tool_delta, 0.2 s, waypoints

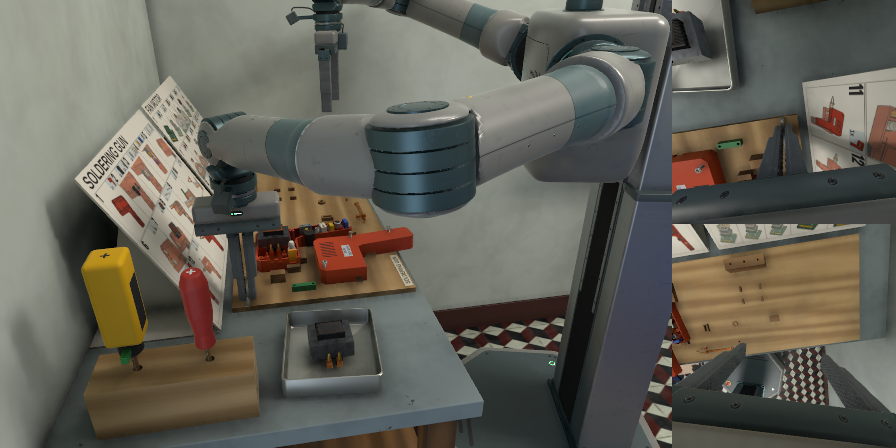R -21 255 1260, 0 100 0, 13 0 99, 128. L -161 451 705, 0 100 0, -99 0 -14, 5. Base. Camera 475, -1 43 90, 100 3 0

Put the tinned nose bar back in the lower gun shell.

R500500500 L498498478500500499495 B501500500
